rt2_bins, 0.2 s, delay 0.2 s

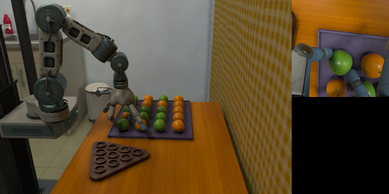R 435 -63 48, 0 0 -100, 63 77 0, 48, tips 0 -34 158, 125 0 137, 0 33 157, -125 0 138. Base. Camera 650 -1096 580, -10 92 -37, 99 10 -3

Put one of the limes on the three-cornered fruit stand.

0 128 128 128 128 128 128 206 128 133 127 126 128 129 128 126 127 130 128 129 128 128 128
